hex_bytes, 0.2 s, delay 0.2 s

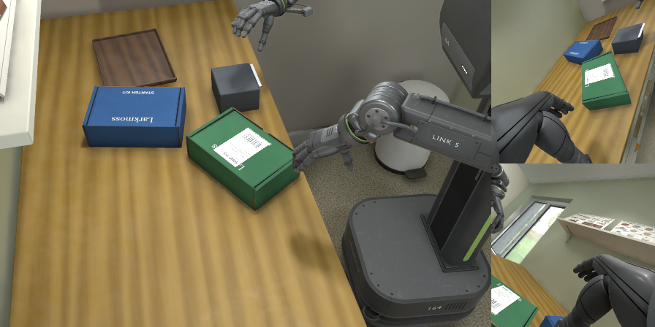R 26 735 1076, -37 66 -66, -46 -74 -48, 81, tips 12 -11 103, 18 89 104, 3 90 105, -10 90 102, -23 87 86. L 165 742 676, 12 99 4, 96 -10 -26, 81, tips 13 10 103, 18 -86 105, 4 -90 105, -11 -90 102, -23 -85 87. Base. Camera 958, 1 74 67, 100 -1 0

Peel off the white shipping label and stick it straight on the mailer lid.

done
